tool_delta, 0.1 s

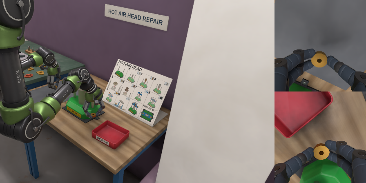R -164 629 904, -1 100 -1, -90 -1 -43, 19, tips 0 -18 145, 12 17 146, -12 18 146. L -459 630 1178, -1 100 -1, 21 1 98, 19, tips 0 19 145, 12 -17 146, -12 -18 147. Base. Camera 706, 5 46 89, 99 -10 0

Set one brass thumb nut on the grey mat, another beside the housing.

R501501547500500500486t500508497i500493498m500492498 L502501543499499500485t500491497i500507498m500509497 B500500500
